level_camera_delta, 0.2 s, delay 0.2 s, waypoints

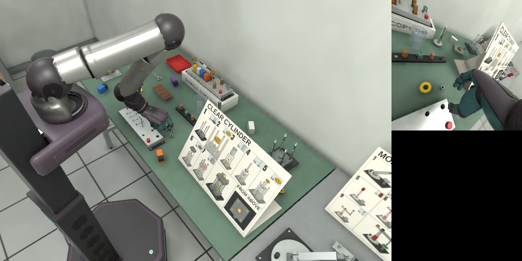R -150 923 830, 4 100 0, 99 -4 -13, 40, tips 15 19 124, 23 73 125, 7 73 125, -10 40 66, -22 40 59. Base. Camera 1009, 0 75 66, 100 0 0

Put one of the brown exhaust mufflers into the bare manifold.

R601499587500431500499t500501500i500500500m500500500r500500500l500500499 B500500500
